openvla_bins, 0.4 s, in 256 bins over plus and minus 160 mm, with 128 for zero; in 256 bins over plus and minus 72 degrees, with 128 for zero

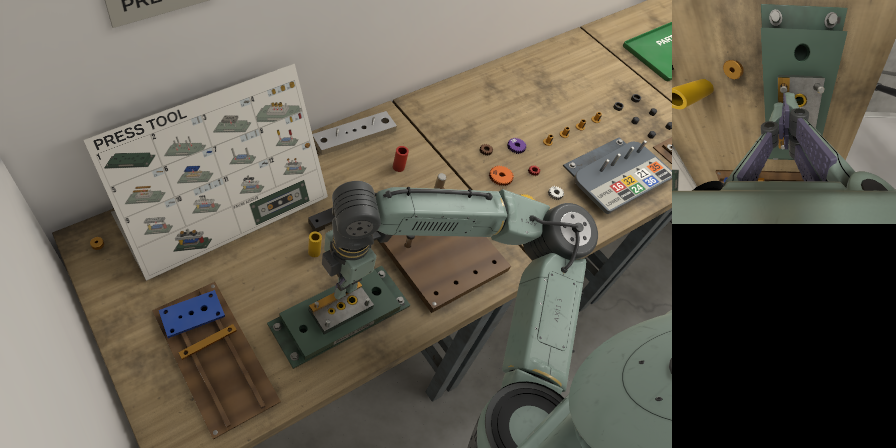R 16 118 1145, -6 57 82, 54 71 -45, 0. Base. Camera 1931, 6 -57 -82

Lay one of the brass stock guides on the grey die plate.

127 132 134 128 128 128 1 128 128 128
